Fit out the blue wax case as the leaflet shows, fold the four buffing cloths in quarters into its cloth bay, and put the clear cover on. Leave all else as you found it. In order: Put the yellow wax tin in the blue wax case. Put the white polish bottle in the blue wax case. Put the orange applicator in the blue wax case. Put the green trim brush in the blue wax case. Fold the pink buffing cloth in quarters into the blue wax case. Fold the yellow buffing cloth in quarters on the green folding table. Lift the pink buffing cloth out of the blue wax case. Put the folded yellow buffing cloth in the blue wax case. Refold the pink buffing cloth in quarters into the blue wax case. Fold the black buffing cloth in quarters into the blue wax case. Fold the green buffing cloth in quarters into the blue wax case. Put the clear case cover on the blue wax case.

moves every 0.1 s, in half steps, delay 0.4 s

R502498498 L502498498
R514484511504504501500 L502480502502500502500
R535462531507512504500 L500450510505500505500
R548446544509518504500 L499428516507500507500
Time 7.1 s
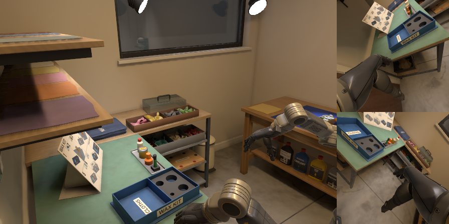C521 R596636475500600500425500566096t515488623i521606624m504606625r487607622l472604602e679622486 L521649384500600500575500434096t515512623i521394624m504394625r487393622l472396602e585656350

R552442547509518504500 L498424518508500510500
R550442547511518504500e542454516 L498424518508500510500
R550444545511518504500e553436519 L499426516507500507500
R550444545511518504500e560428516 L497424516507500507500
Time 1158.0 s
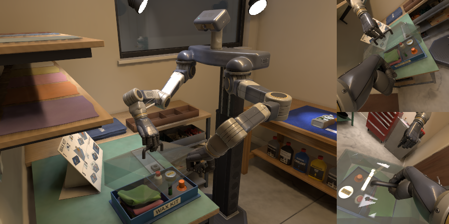C521 R481626474500600501559500419000t516542623i525551625m507549623r490543556l478542551e487598561 L527627427500600500574501433000t521456580i518453624m506456575r490460566l478461559e600574459

hold
hold
hold
hold
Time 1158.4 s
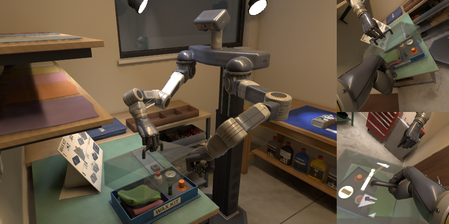C521 R481626474500600501559500419000t516542623i525551625m507549623r490543556l478542551e487598561 L527627427500600500574501433000t521456580i518453624m506456575r490460566l478461559e600574459

hold
Ri493479490m498494497
hold
hold
Rt506525488i493479489m500495497
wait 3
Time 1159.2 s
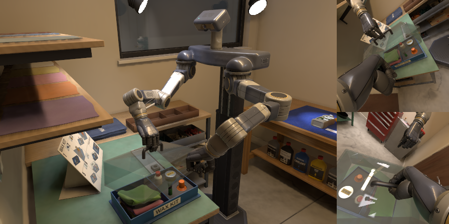C521 R481626474500600501559500419000t515542623i525551626m505549624r490543556l478542551e487598561 L527627427500600500574501433000t521456580i518453624m506456575r490460566l478461559e600574459

hold
Rt505520492i494483492m500497499
Rt505516494i495486493m500499500
Rt504513495i495488494m500501500
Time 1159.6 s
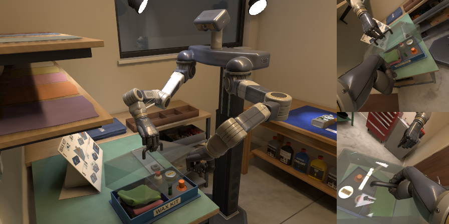C521 R481626474500600501559500419000t515542623i524551625m506549624r490543556l478542551e487598561 L527627427500600500574501433000t521456580i518453624m506456575r490460566l478461559e600574459

R501496504500502500500t504512496i496488495
R503496507t504509497m500496497
R503498507500502500500t504508498i499488496m500496498
R503498507500504500500i499489496m500498499
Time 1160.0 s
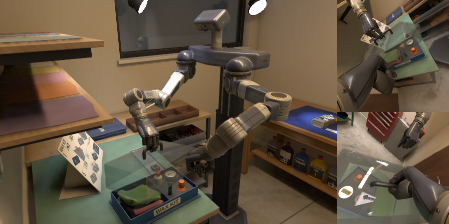C521 R481626474500600500559500419000t514542623i521552625m506550625r490543556l478542551e487598561 L527627427500600500574501433000t521456580i518453624m506456575r490460566l478461559e600574459

R502498509498504500500t502509497
R502498509498504500500i498490496m500500499
R502500511500506500500i497491497
R502498511500508500500i497492497m499498499
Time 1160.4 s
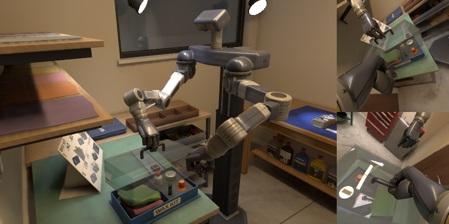C521 R481626474501600501557501418000t516539624i524552626m506549624r490543556l478542551e487599562 L527627427500600500574501433000t521456580i518453624m506456575r490460566l478461559e600574459

R502500511500510500500t503509497
R502500511500510500500
R504500513500510500500
R504502513500510500500
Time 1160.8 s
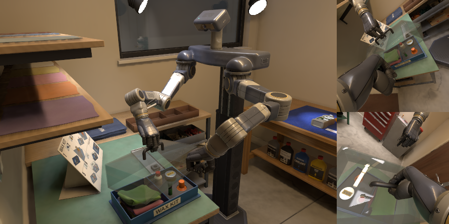C521 R481627475501600501554500416000t515540624i525552626m506551624r490543556l478542551e487603564 L527627427500600500574501433000t521456580i518453624m506456575r490460566l478461559e600574459

R504502513500510502500
R504500513500510500500
R504500513498512500500
R504500513498512500500
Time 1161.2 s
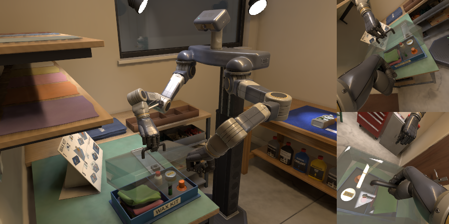C521 R482628477500600501546501411000t515539624i525552626m505550624r490543556l478542551e488607566 L527627427500600500574501433000t521456580i518453624m506456575r490460566l478461559e600574459

R504500511500510500500
R504500511500510500500
R504502511500508500500
R502500511500506500500
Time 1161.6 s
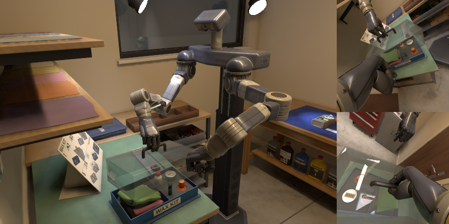C521 R482629479501600500539500408000t515539624i525551626m505550624r490543556l478542551e488611569 L527627427500600500574501433000t521456580i518453624m506456575r490460566l478461559e600574459

R500498508500506500500
R502498509500506500500
R502500509500506500500
hold
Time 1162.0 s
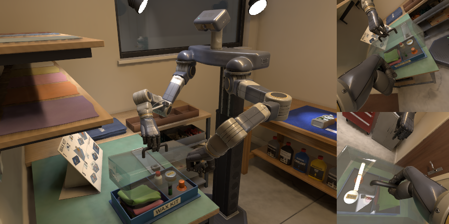C521 R483630481501600500533500406000t515539624i525551626m505550624r490543556l478542551e489614570 L527627427500600500574501433000t521456580i518453624m506456575r490460566l478461559e600574459

R501498504500502502500
R501496504500502502500
hold
Ri497491496
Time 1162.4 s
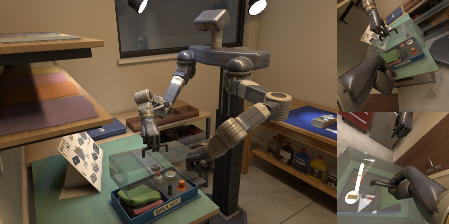C521 R483631481501600501530501404000t515539624i525551626m505550624r490543556l478542551e489615571 L527627427500600500574501433000t521456580i518453624m506456575r490460566l478461559e600574459

hold
hold
hold
hold
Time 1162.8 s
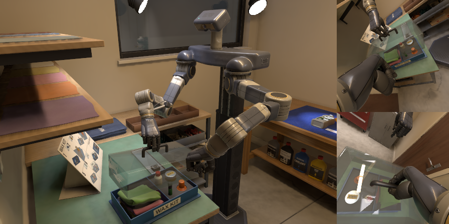C521 R483631482500600501529501404000t515539624i524551626m505550624r490543556l478542551e489615571 L527627427500600500574501433000t521456580i518453624m506456575r490460566l478461559e600574459

R501496504
hold
hold
hold
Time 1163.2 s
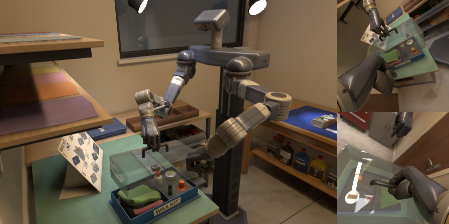C521 R483631482500600501529501404000t515540624i524551625m505550624r490543556l478542551e490615571 L527627427500600500574501433000t521456580i518453624m506456575r490460566l478461559e600574459

hold
hold
hold
hold
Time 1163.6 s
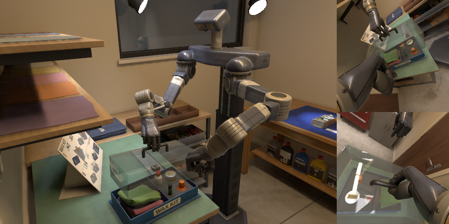C521 R483631482500600501529501404000t515540624i524551625m505550624r490543556l478542551e490615571 L527627427500600500574501433000t521456580i518453624m506456575r490460566l478461559e600574459

hold
Rm500497498
hold
hold
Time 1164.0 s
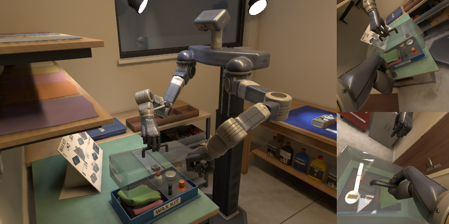C521 R483631482500600501529501404000t515540624i524551625m505550624r490543556l478542551e490615571 L527627427500600500574501433000t521456580i518453624m506456575r490460566l478461559e600574459

hold
hold
hold
hold
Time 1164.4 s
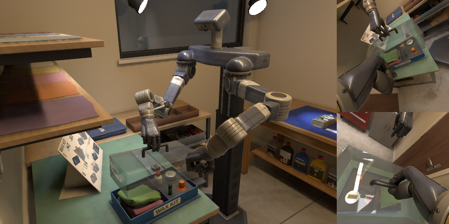C521 R483631482500600501529501404000t515540624i524551625m506550624r490543556l478542551e490615571 L527627427500600500574501433000t521456580i518453624m506456575r490460566l478461559e600574459

hold
hold
hold
hold
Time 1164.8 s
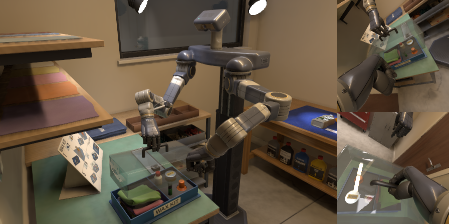C521 R483631482500600501529501404000t515540624i524551625m506550624r490543556l478542551e490615571 L527627427500600500574501433000t521456580i518453624m506456575r490460566l478461559e600574459

hold
hold
hold
hold
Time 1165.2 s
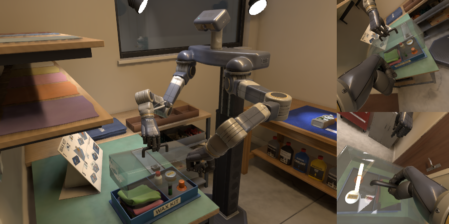C521 R483631482500600501529501404000t515540624i524551625m506550624r490543556l478542551e490615571 L527627427500600500574501433000t521456580i518453624m506456575r490460566l478461559e600574459

hold
hold
hold
hold
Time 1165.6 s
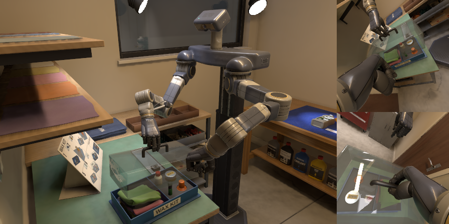C521 R483631482500600501529501404000t515540624i524551625m506550624r490543556l478542551e490615571 L527627427500600500574501433000t521456580i518453624m506456575r490460566l478461559e600574459

hold
hold
hold
hold
hold
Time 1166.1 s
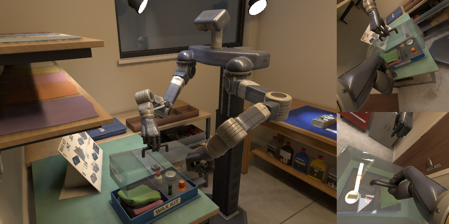C521 R483631482500600501529501404000t515540624i524551625m506550624r490543556l478542551e490615571 L527627427500600500574501433000t521456580i518453624m506456575r490460566l478461559e600574459

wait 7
R502496502
R502498502
R500498502
R500500500500500498500
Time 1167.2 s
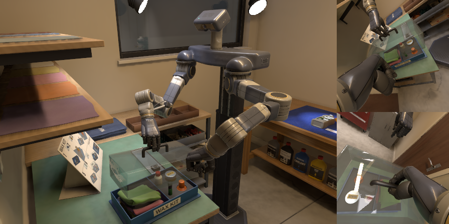C521 R483631482500600501529501404000t515540624i524551625m506550624r490543556l478542551e490615571 L527627427500600500574501433000t521456580i518453624m506456575r490460566l478461559e600574459

R500500500502500498500
R500502498
R498504498502498500500
R498504498502498500500
R499504496502498500500
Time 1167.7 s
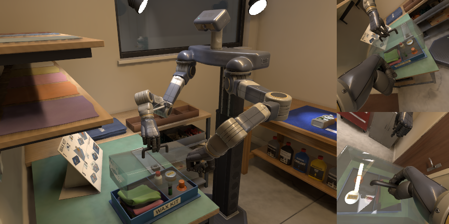C521 R483632481501600502529502404000t515540624i524551625m506550624r490543556l478542551e490615571 L527627427500600500574501433000t521456580i518453624m506456575r490460566l478461559e600574459

R499506494502498500500
R499506494502498500500
R499506496504500501500
R499508496504500499500
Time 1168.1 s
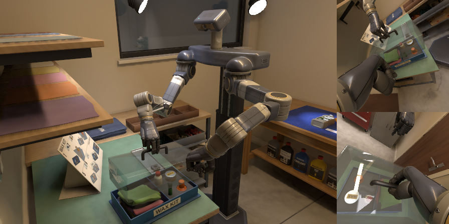C521 R482633480501600504530504405000t515540624i524551625m506550624r490543556l478542551e489613570 L527627427500600500574501433000t521456580i518453624m506456575r490460566l478461559e600574459

R497508495502498498500
R497506495502498500500
R499504496502498500500
R499504496502498500500
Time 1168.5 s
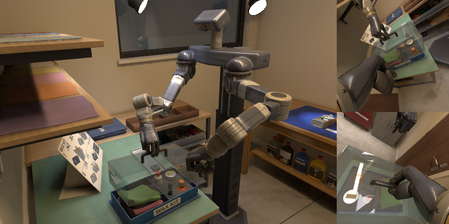C521 R482636478501600507531507405000t515540624i524551625m506550624r490543556l478542551e490611568 L527627427500600500574501433000t521456580i518453624m506456575r490460566l478461559e600574459

R499504496502500500500
R501504496502500498500
R500502498502498498500
R498500500
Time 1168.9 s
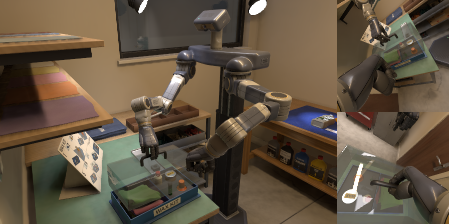C521 R481638476501600509532508406000t515540624i524551625m506550624r490543556l478542551e490608566 L527627427500600500574501433000t521456580i518453624m506456575r490460566l478461559e600574459

R500500500
R500498502500500500500
R500498502
hold
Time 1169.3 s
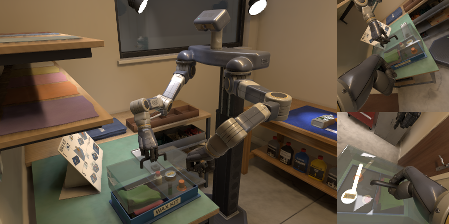C521 R481640475501599511533510406000t515540624i524551625m506550624r490543556l478542551e490606564 L527627427500600500574501433000t521456580i518453624m506456575r490460566l478461559e600574459

hold
hold
hold
hold
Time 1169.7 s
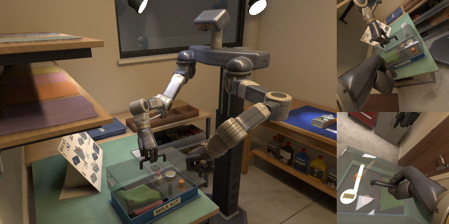C521 R480640474502599511533510406000t515540624i524551625m506550624r490543556l478542551e490606564 L527627427500600500574501433000t521456580i518453624m506456575r490460566l478461559e600574459

hold
hold
hold
hold
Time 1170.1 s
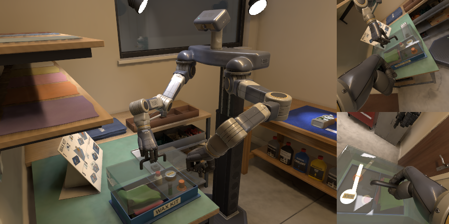C521 R480640474501599511533510406000t515540624i524551625m506550624r490543556l478542551e490606564 L527627427500600500574501433000t521456580i518453624m506456575r490460566l478461559e600574459

hold
hold
hold
hold
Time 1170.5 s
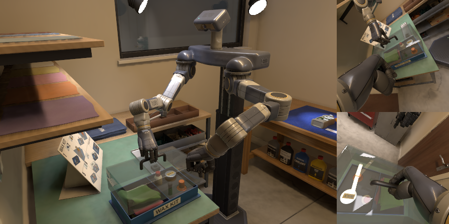C521 R480640474501599511533510406000t515540624i524551625m506550624r490543556l478542551e490606564 L527627427500600500574501433000t521456580i518453624m506456575r490460566l478461559e600574459

hold
hold
hold
hold
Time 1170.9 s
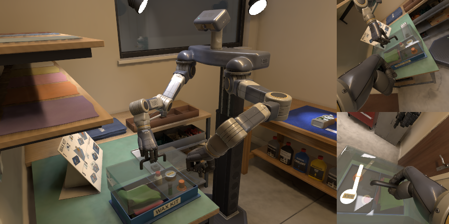C521 R480640474501599511533510406000t515540624i524551625m506550624r490543556l478542551e490606564 L527627427500600500574501433000t521456580i518453624m506456575r490460566l478461559e600574459

hold
hold
hold
hold
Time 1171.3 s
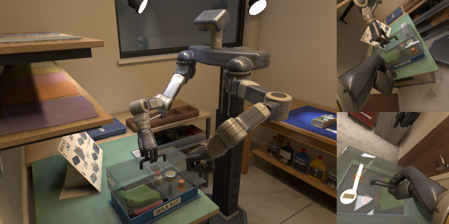C521 R480640474501599511533510406000t515540624i524551625m506550624r490543556l478542551e490606564 L527627427500600500574501433000t521456580i518453624m506456575r490460566l478461559e600574459

hold
hold
hold
hold
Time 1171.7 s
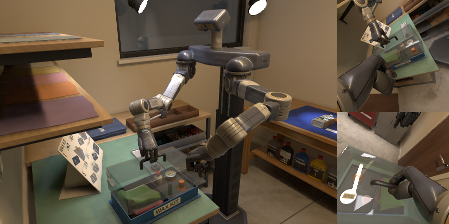C521 R480640474501599511533510406000t515540624i524551625m506550624r490543556l478542551e490606564 L527627427500600500574501433000t521456580i518453624m506456575r490460566l478461559e600574459

hold
hold
hold
hold
hold
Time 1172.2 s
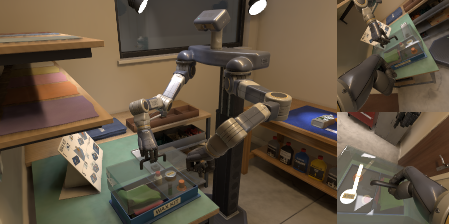C521 R480640474501599511533510406000t515540624i524551625m506550624r490543556l478542551e490606564 L527627427500600500574501433000t521456580i518453624m506456575r490460566l478461559e600574459

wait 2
R501496504
R501496506
hold
R501498506502498500500
R500498508
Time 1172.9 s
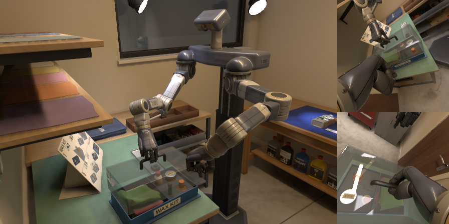C521 R480640474501599511533510406000t515540624i524551625m506550624r490543556l478542551e490606564 L527627427500600500574501433000t521456580i518453624m506456575r490460566l478461559e600574459

hold
R501496506
R501496506
R501496506
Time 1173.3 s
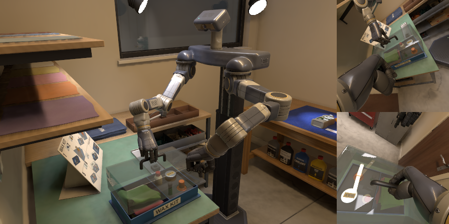C521 R480640475501599513534511407000t515540624i524551625m506550624r490543556l478542551e490606564 L527627427500600500574501433000t521456580i518453624m506456575r490460566l478461559e600574459

R501496506
hold
hold
R501496504
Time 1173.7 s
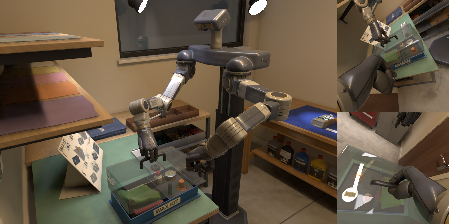C521 R480640476501599512534511407000t515540624i524551625m506550624r490543556l478542551e490606564 L527627427500600500574501433000t521456580i518453624m506456575r490460566l478461559e600574459

hold
hold
hold
hold
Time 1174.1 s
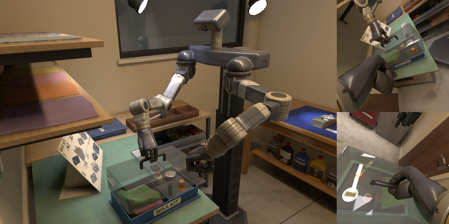C521 R480640476501599512534511407000t515540624i524551625m506550624r490543556l478542551e490606564 L527627427500600500574501433000t521456580i518453624m506456575r490460566l478461559e600574459

hold
hold
hold
hold
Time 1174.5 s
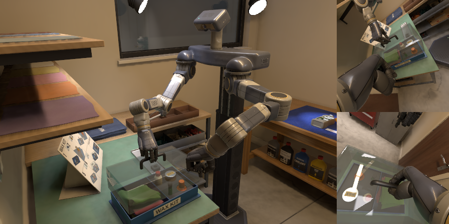C521 R480641476501599513534511407000t515540624i524551625m506550624r490543556l478542551e490606564 L527627427500600500574501433000t521456580i518453624m506456575r490460566l478461559e600574459

hold
hold
hold
hold
